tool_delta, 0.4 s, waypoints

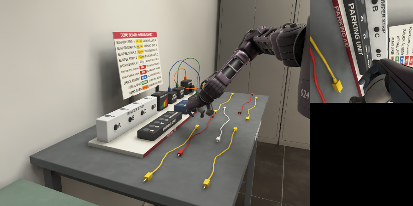R 175 335 1046, 31 76 57, -89 3 45, 16, tips 13 19 105, 13 59 105, 5 36 62, -9 34 55, -18 33 50. Base. Camera 396, 0 26 97, 100 1 0

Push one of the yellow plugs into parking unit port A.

R531501535500500501501t500500500i500500500m500500500l500500500 B500500500
